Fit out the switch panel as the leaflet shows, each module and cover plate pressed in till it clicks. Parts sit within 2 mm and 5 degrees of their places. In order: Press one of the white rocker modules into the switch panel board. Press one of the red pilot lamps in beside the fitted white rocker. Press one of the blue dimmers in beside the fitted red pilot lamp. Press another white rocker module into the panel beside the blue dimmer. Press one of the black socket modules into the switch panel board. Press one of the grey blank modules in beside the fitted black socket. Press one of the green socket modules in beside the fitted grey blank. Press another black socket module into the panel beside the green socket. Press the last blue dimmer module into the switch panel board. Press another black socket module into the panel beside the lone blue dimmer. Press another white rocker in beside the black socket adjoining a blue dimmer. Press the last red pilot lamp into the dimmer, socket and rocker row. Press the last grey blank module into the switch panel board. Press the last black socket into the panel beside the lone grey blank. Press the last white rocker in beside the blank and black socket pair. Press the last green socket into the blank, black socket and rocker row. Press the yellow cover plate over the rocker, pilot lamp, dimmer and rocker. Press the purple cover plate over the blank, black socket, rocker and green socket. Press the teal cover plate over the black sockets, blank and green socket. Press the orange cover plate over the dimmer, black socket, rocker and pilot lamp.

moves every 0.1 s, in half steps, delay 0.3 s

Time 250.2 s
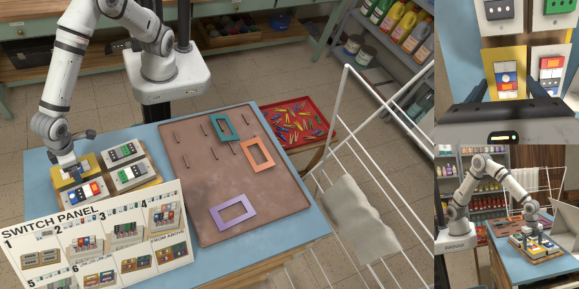C554 R403717371500600499552500415085e431600437

hold
hold
R501514502
R501500502
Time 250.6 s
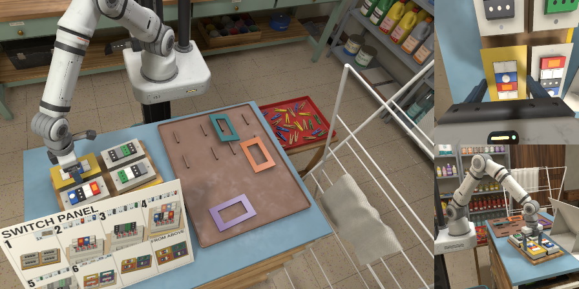C554 R403718370499600499552499415085e431600437

R501496502
hold
hold
R501496502502500499510
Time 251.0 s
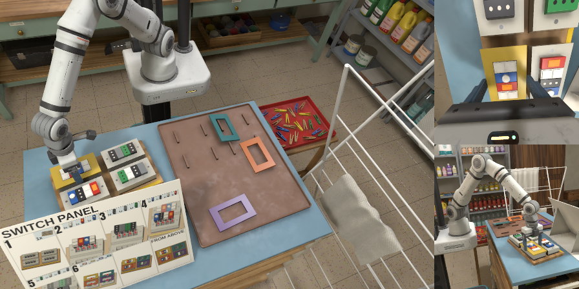C554 R403718370500600499552499415085e431600438

R501496502502500499507
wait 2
R504488499
R510464499
R530446501
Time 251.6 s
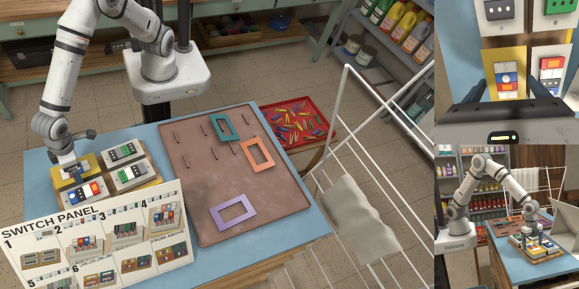C554 R403717371500600499552499415092e431599438

R557442501
R584450502502502499507
R601464500
R608480499502504499500
